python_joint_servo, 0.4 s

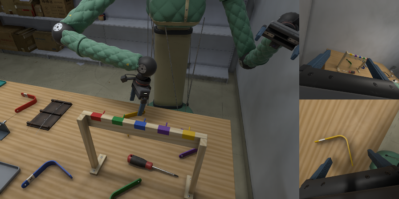R joints 50 44 -76 112 45 -97 -49, 658 -203 68, 11 -25 -96, -91 -41 0, 110. L joints 13 24 4 124 -123 52 0, 764 272 423, 83 -56 -7, -52 -81 29, 110. Torso joints 813. Camera 1383 -96 673, -79 -4 -61, -5 100 0
right.servo_j([0.864, 0.762, -1.324, 1.957, 0.794, -1.701, -0.857])
right.gripper.move(0.110)
left.servo_j([0.226, 0.422, 0.064, 2.173, -2.143, 0.903, -0.008])
left.gripper.move(0.110)
torso.move(0.813)

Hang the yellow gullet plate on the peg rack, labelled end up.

right.servo_j([0.858, 0.761, -1.327, 1.952, 0.788, -1.693, -0.856])
right.gripper.move(0.070)
